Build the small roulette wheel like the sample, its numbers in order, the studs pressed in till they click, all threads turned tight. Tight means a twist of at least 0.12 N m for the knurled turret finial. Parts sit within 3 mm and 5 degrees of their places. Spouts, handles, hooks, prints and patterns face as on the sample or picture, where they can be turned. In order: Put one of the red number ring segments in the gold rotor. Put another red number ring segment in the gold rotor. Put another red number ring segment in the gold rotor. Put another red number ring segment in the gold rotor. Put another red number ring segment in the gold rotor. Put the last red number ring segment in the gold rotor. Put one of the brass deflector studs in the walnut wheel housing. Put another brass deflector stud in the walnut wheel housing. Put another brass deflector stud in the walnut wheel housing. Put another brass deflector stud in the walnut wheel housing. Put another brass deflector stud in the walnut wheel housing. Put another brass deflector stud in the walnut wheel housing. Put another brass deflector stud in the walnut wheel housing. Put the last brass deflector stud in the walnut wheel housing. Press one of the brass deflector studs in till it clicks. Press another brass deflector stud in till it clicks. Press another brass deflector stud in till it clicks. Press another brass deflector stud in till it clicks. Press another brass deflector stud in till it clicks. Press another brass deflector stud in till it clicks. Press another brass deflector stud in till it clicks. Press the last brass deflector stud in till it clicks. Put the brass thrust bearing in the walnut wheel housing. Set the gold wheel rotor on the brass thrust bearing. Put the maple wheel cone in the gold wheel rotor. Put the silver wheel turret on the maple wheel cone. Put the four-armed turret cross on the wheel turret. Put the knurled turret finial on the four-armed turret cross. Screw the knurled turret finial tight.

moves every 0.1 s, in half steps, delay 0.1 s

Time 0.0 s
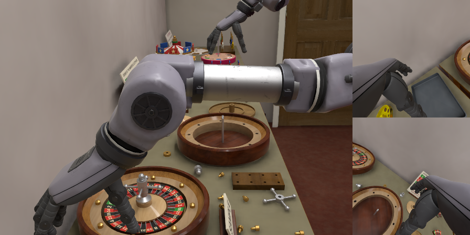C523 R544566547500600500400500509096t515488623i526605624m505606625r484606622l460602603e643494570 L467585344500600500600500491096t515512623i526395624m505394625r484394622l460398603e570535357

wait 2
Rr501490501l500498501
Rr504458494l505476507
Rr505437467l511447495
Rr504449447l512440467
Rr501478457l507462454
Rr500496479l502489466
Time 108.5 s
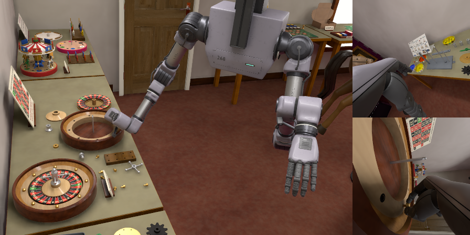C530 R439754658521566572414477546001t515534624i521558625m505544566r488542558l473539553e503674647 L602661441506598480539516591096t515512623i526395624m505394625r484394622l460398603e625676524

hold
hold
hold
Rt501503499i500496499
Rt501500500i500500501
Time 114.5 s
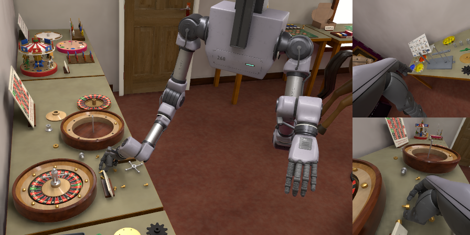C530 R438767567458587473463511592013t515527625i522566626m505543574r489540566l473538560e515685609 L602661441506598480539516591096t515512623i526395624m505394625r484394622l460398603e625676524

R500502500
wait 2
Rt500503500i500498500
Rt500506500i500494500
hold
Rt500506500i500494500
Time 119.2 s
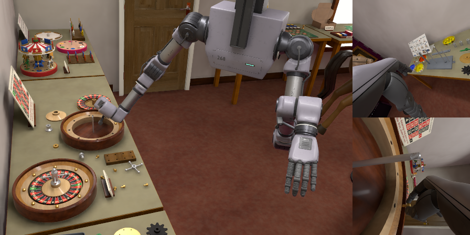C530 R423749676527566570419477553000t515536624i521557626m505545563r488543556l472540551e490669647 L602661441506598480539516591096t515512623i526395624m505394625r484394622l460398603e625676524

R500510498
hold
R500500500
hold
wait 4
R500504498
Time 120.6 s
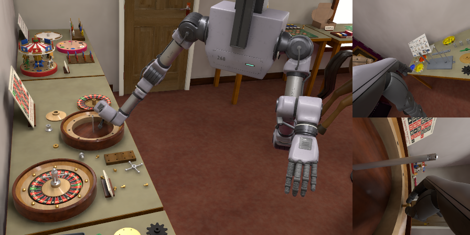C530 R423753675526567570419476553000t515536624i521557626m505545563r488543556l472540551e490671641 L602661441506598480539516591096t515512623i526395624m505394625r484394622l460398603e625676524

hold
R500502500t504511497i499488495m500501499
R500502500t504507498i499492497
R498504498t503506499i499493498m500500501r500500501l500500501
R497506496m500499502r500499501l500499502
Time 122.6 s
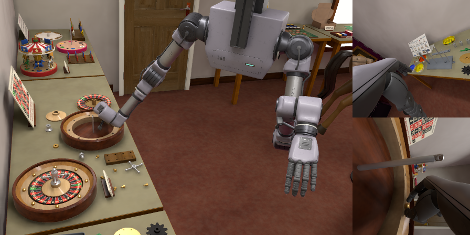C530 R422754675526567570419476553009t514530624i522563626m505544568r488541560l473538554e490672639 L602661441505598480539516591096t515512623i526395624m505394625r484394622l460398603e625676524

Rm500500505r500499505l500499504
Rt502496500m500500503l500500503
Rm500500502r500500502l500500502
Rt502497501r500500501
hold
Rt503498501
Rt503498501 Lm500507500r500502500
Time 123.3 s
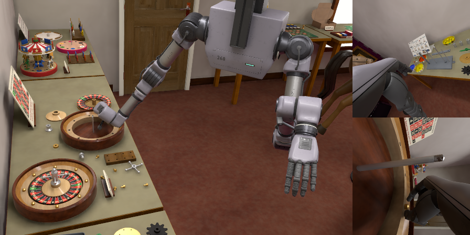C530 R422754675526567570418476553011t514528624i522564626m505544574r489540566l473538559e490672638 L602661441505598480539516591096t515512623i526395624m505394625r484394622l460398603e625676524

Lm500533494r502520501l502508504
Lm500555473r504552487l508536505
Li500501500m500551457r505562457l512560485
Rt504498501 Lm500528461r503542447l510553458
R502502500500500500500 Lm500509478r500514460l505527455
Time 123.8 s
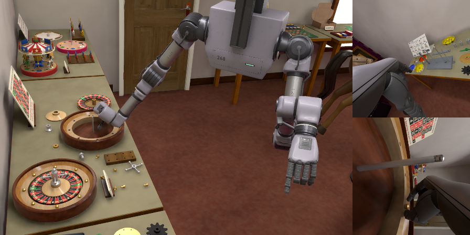C530 R422754675526567570418476553010t514528624i522564626m505544574r489540566l473538559e490672638 L602661441505598480539516591072t515512623i526396625m505455585r489460583l473458589e625676524

Lm500503492
Lm500500494r500500495l500499490
R502500500 Lt500499500i499506501r500500498l500499496
R502482500t504499501 L504500499500496502500t500495501i499509501l500499497
R500458500 L506500501503490504500t500492501i499511501
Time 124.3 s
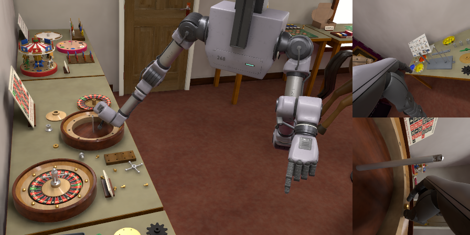C530 R422753675526567570418477553011t517527625i522564626m505544574r489540566l473538559e490671641 L602661441505598481538516591066t515510623i525401625m505456574r489460566l473462560e625676524

R498430502t500501500 L507502503503488506500t500490501i499511500
R498410500t497502499 L507504503503488506500t500490500i499511500
R494400491498500500500 L509504503503486506500t500489500i499511500
R491406481494502501500 L511504502503484506500t500489500i499510500
R484424468492502501500 L511504502501482508500t500489500i499510500
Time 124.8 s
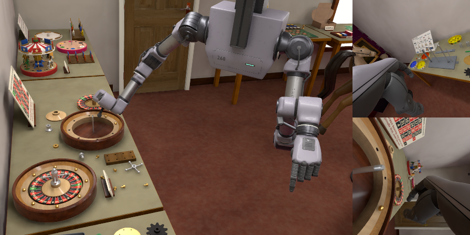C530 R421731673525568569419477553010t515529624i522564626m505544574r489540566l473538559e484653663 L604661442502599484525515596042t515494624i524419626m505456574r489460566l473462559e626677524

R481446459492502503500 L514506502504480510500t500489500i499511500
R483470462492500503500 L517508503504478510500t500489500i499511500
R487484470494500503500 L519512503504476511500t500491500i500505500
R489492482496500501500 L517520505506474511500t500492500i500505500
R492498487496502501500 L519522503506476511500t500492500i500504500
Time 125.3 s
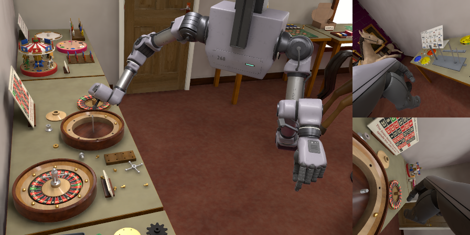C530 R417723664523573564419478554010t515529624i522564626m505544574r489540566l473538559e476644664 L608665443495599487503513599020t515479624i522431626m505456574r489460566l473462559e629678527

L513526502503482508500t500492498i499512497m500500499r500500499l500500499
L509528503503488504500t500501500i500501500m500501500r500499500l500501500
L502524502500494502500t500500501m500500501
L500516500500498502500t500496500i500502500m500500501
L500508500t501480495i498518494m500500497r500500498l500499498
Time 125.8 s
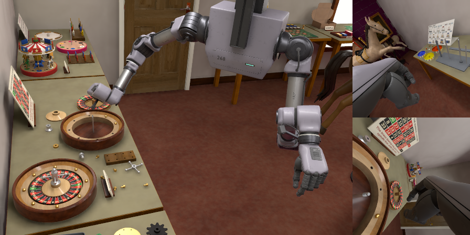C530 R417723664523574563420478555010t515529624i522564626m505544574r489540566l473538559e476644664 L610671444492599489493511599013t515474624i522436625m505456574r489459566l473463559e632680530

Lt500499500i500499500m500500499r500501500l500499500
Lm500500501
Lm500500502
hold
B500496495
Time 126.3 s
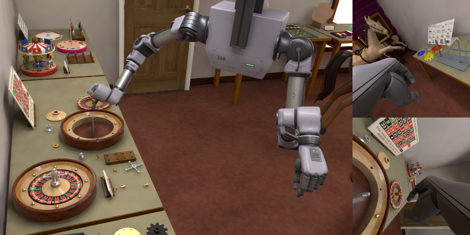C530 R417723664523574563420478555010t515529624i522564626m505544574r489540566l473538559e476644664 L610671444492599489493511599011t515473624i522435625m505457574r489460566l473462559e632680531

B500491487
B501484477
R498498500 B501478467
B501472458
B500466451
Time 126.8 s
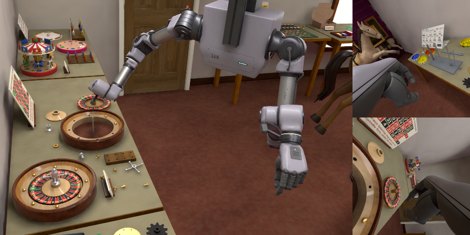C530 R415723683529574561425478563010t515529624i522564626m505544574r489540566l473538559e474644677 L587671445491599490502511599012t515473624i522435625m505457574r489460566l473462559e617680530

B500461443
B500457437
B500453430
B499449424
B499447422
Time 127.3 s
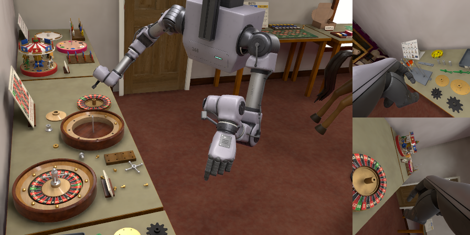C530 R420723732543574552443478579010t515529624i522564626m505544574r489540566l473538559e476644712 L530671460489599492526510596012t515473624i522435625m505457574r489460566l473462559e579680535

B499445419
B499445418
B499445418
B499445418
B499446420
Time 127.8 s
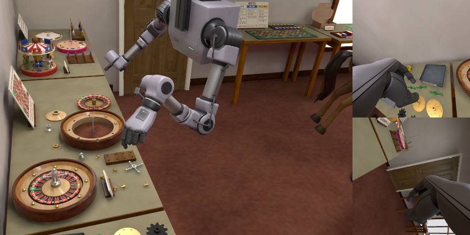C530 R443723790557574536469478593010t515529624i522564626m505544574r489540566l473538559e491644754 L466671498487599496554510584012t515473624i522435625m505457574r489460566l473462559e535680554

B499448424
B499452428
B500455432
B500459438
B500464447
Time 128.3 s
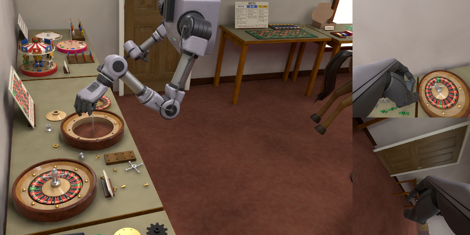C530 R476723832564574521494478597010t515529624i522564626m505544574r489540566l473538559e512644785 L422671544487599499574510567012t515473624i522435625m505457574r489460566l473462559e504680581

B501469455
B501475463
B501481472
B500488482
B500495492
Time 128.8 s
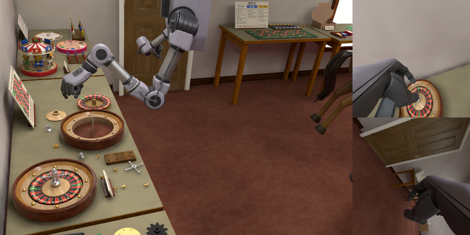C530 R495723849566574512506478597010t515529624i522564626m505544574r489540566l473538559e526644798 L406671570487599501581510557012t515473624i522435625m505457574r489460566l473462559e491680596

hold
hold
hold
hold
hold
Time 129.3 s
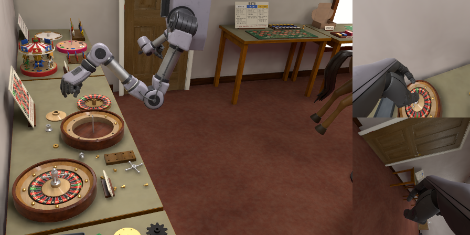C530 R496723849566574512506478597010t515529624i522564626m505544574r489540566l473538559e526644798 L406671570486599501582511557012t515473624i522435625m505457574r489460566l473462559e491680596

L520514501504492501500
L541530501509486503500
L565550501511480502500
L575560501513478504500
L584570502513478504500
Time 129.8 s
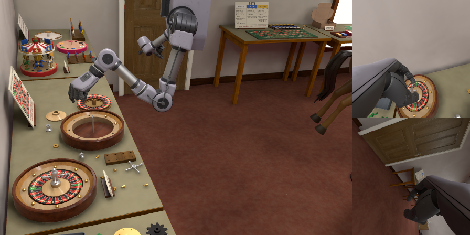C530 R495723849566574512506478597010t515529624i522564626m505544574r489540566l473538559e526644798 L418680571484598507573508568012t515473624i522435625m505457574r489460566l473462559e508684595

L584572502513478504500
L579576501513478504500
L575580501513480504500
L571584502511482502500
L567588501511482502500
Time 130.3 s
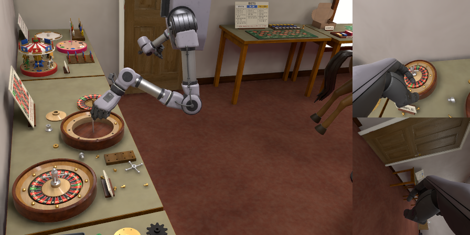C530 R496723849566574512506478597010t515529624i522564626m505544574r489540566l473538559e526644798 L438701572478597514559502581012t515473624i522435625m505457574r489460566l473462559e540681594

L563594501511484502500
L555594501509486503500
L545598501507486503500
L537604502507488503500
L529606501506490501500
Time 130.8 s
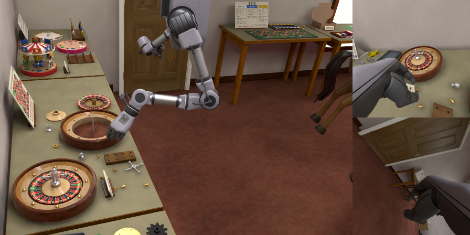C530 R496723849566574512506478597010t515529624i522564626m505544574r489540566l473538559e526644798 L452727572474595518547496588012t515473624i522435625m505457574r489460566l473462559e557677600

L520606501504492501500
L512606500
L506602501502498500500
L502584500
L500562500
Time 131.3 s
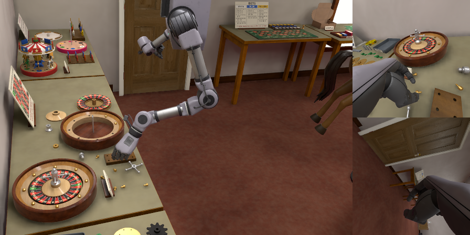C530 R496723849566574512506478597010t515529624i522564626m505544574r489540566l473538559e526644798 L455753572473594520544494590012t515473624i522435625m505457574r489460566l473462559e553679605

L502542500
L502524500
L500510500
hold
L500500500
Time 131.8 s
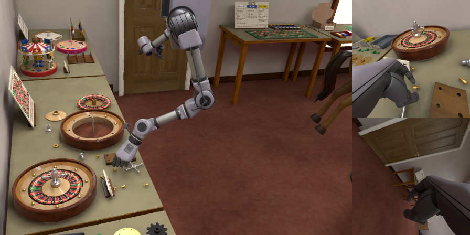C530 R496723849566574512506478597010t515529624i522564626m505544574r489540566l473538559e526644798 L455759572473594520544494590012t515473624i522435625m505457574r489460566l473462559e551680606

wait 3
L494512487500500502500
L490522477
L491526481
L497528492
L500524500
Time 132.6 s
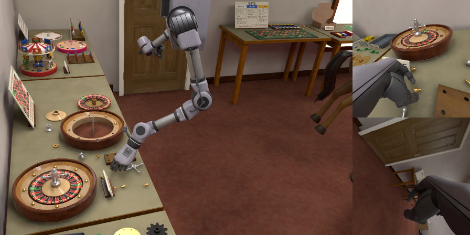C530 R496723849566574512506478597010t515529624i522564626m505544574r489540566l473538559e526644798 L453764569472594520544494590012t515473624i522435625m505457574r489460566l473462559e547681603

L500516500
hold
L500502500
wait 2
Lt500496500i500502500
Lt500494500i500504500
hold
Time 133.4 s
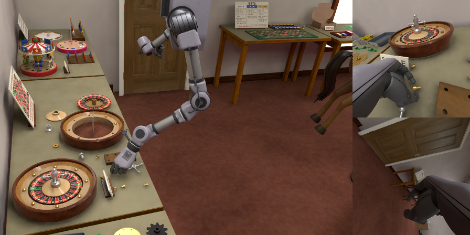C530 R496723849566574512506478597010t515529624i522564626m505544574r489540566l473538559e526644798 L453767569472594520544494590010t515472625i522437625m505457574r489460566l473462559e546682603

Lt500493499i500504500
Lt500493499i500504500
Li499504500
Lt499495500i500504500
Lt499498499i500502499
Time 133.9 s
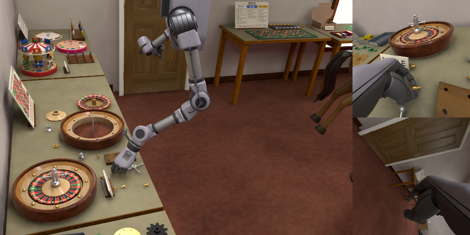C530 R496723849566574512506478597010t515529624i522564626m505544574r489540566l473538559e526644798 L453767569472594520544494590003t516467625i521441626m505457574r489460566l473462559e546682603

Lt500493498i500506498m500500498r500499499l500500499
Lt501488496i499510496m500500497r500500497l500500497
Lt501487496i499511496m500500497
Lt501486496i499511496m500500497r500500497
Lt501487496m500500497r500500497l500500498
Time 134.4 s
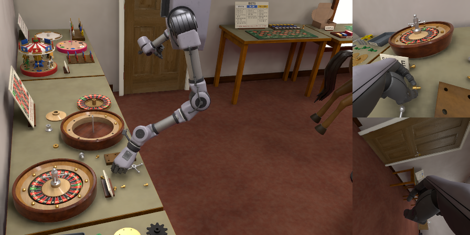C530 R496723849566574512506478597010t515529624i522564626m505544574r489540566l473538559e526644798 L453767569472594520544494590001t515466624i521443625m505457571r489460563l473462556e546682603

Lm500500497r500500497l500500498
Lm500500497r500500497l500500498
L500490500m500500497r500499497l500499498
L500470500
L498440500498502500500t503490497i499510496m500500497r500499498l500499498
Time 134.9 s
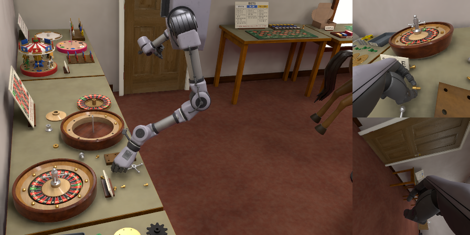C530 R496723849566574512506478597010t515529624i522564626m505544574r489540566l473538559e526644798 L453764569472594520544494590000t514465624i521443625m505456566r488459558l473461553e547681603

L498414502494506501500t503494499i500506498r500499498l500499498
L491406508490514504500t503495499m500499498r500499499
L484418515485522505500t502493498i499507498r500499500
L475434522481528507500t502491497i499508497r500499500
L472448527479532508500t502490497i499509497
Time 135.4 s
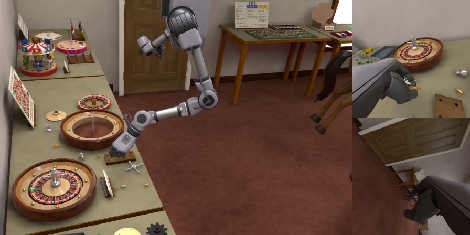C530 R496723849566574512506478597010t515529624i522564626m505544574r489540566l473538559e526644798 L450743572471595514557505582001t515465624i521443625m505456564r488458557l472460551e555678603

L472462527477532508500t502489497i499511496m500500499r500499499
L470472527477530508500t501493498i499507498
L469478530479530508500t502494498i500506498m500500501r500500501
L469482530479532508500t502495498i500505498l500500501
L469484530479532508500m500500502r500501502
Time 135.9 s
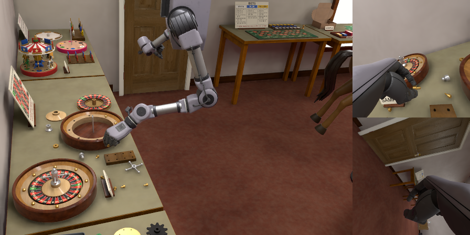C530 R496723849566574512506478597010t515529624i522564626m505544574r489540566l473538559e526644798 L442735579468595503577525559001t516466624i521443626m505456564r488457557l472460552e554679609

L469488530479530508500
L467488530479530508500m500500501
L469490530479532508500
L469492530479532508500
L469494530479530508500
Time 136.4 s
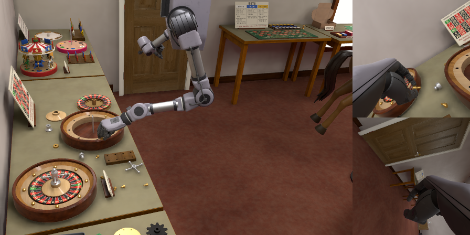C530 R496723849566574512506478597010t515529624i522564626m505544574r489540566l473538559e526644798 L433732586461592494587539529002t516466624i521442625m505456565r488458558l472460552e550681615

L467494532479530508500
L469496530479530506500
L469498530479532506500
L467498530479532506500t501494499
L467498530477532508500t501492498i499507497
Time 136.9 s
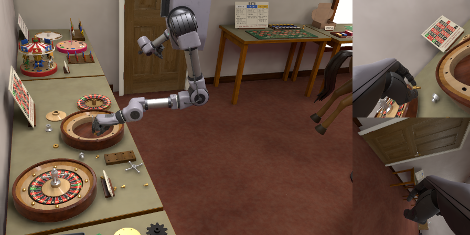C530 R496723849566574512506478597010t515529624i522564626m505544574r489540566l473538559e526644798 L424731594453587488588547496002t516466624i521443625m505455565r488458558l472460552e544683619

L469500530477532508500t501491498i499508497m500500499r500500499
L469502530479532506500t501490497i499510496m500500498l500500499
L468502528479532506500t502489497i499511496r500499498
L468504528479532506500t503488496i499512495
L468504528479532508500l500499499
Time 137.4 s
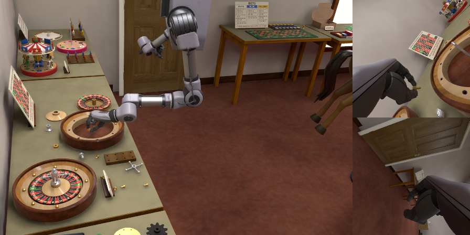C530 R496723849566574512506478597010t515529624i522564626m505544574r489540566l473538559e526644798 L415731602444581486579548462001t515465624i521443625m505456563r488457556l472460552e537685617

L470506527479532508500
L470508527479532506500m500499499
L470510527479530506500
L468510528479532508500
L470514525477532508500
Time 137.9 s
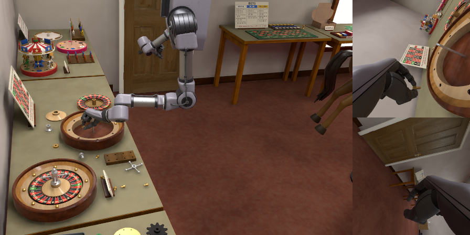C530 R496723849566574512506478597010t515529624i522564626m505544574r489540566l473538559e526644798 L406733610435575488560542432001t515465624i521443625m505455563r488457556l472459551e528686613

L471516523477530506500t502489497i499510497
L472520525479530506500t502490497i499509497
L474526525479532506500t502492497i499508497
L477536520481530505500t502493498i499507497
L482548515483526505500t502492498i499508497
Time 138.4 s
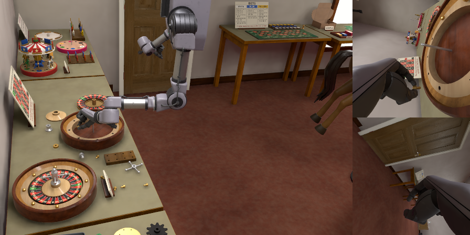C530 R496723849566574512506478597010t515529624i522564626m505544574r489540566l473538559e526644798 L399739616428568492536529411002t515465624i521443625m505455563r488457556l472459551e516686611

L488554510487520504500t502493498i499507498m500501501
L495548505492512503500t502491497i499508497
L498538500t502490497i499510496
L500524498t502492498i499508497m500500499
L500514498t502495499i500505498m500499500l500501501
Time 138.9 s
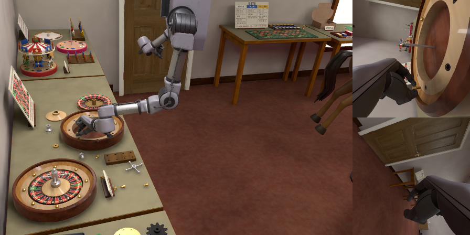C530 R496723849566574512506478597010t515529624i522564626m505544574r489540566l473538559e526644798 L397750618425566495527524407001t516466624i521443625m505455563r488457556l472459551e509686609

Lm500500501r500501501
Lm500500502r500501502l500501502
Lm500501502
hold
hold
L502504502
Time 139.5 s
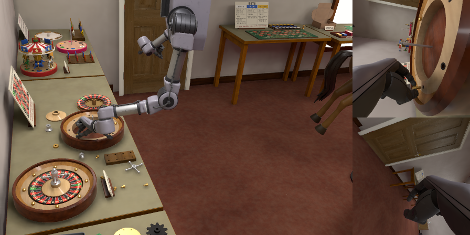C530 R496723849566574512506478597010t515529624i522564626m505544574r489540566l473538559e526644798 L397751618425566495527524407002t516466624i521443625m505456565r488458558l472461553e508686609

L502508502
L502508502
L500506500
L500504500
L498502500
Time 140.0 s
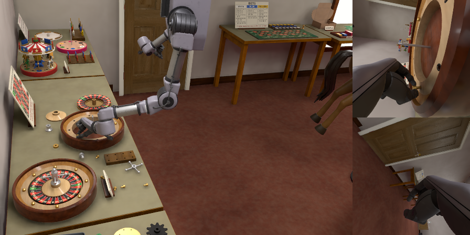C530 R496723849566574512506478597010t515529624i522564626m505544574r489540566l473538559e526644798 L397753618425566495527524407002t516466624i521443625m505456565r488458558l472461553e508686609

L500502502
L504502501
L506504501t500494498m500500501r500500501
L506504499
L504506499
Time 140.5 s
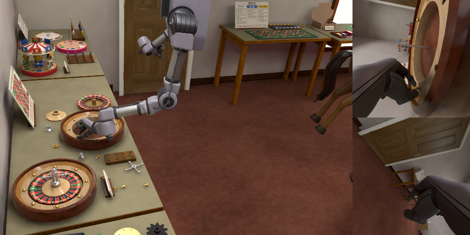C530 R496723849566574512506478597010t515529624i522564626m505544574r489540566l473538559e526644798 L398753618425566495527524407001t516466624i521443625m505456566r488458559l472461553e508686609

L504506501
hold
hold
hold
hold
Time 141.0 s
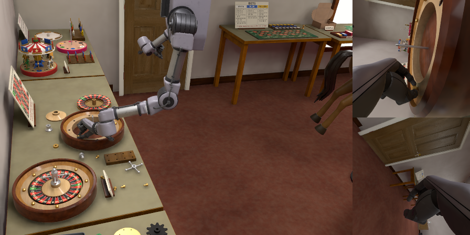C530 R496723849566574512506478597010t515529624i522564626m505544574r489540566l473538559e526644798 L398754618425566495527524407001t515466624i521443625m505456566r488458559l472461553e508686609

hold
L502502500
hold
L502500498
hold
